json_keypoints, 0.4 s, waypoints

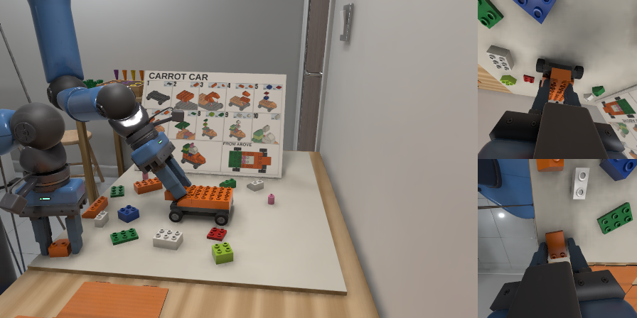R 327 -168 23, 0 -1 -100, 95 30 0, 42. L 488 17 70, 56 5 -83, -9 100 0, 30. Base. Camera 743 -615 396, -18 92 -36, 98 20 1
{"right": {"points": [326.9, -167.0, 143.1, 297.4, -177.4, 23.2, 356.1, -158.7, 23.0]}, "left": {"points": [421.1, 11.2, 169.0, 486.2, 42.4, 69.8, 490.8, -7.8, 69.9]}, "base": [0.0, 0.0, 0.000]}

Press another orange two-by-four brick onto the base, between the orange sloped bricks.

{"right": {"points": [326.4, -168.5, 143.2, 297.3, -177.4, 23.2, 355.9, -158.6, 23.3]}, "left": {"points": [420.4, 11.9, 158.5, 485.8, 37.7, 59.2, 489.5, -2.6, 59.4]}, "base": [0.0, -0.3, 0.000]}
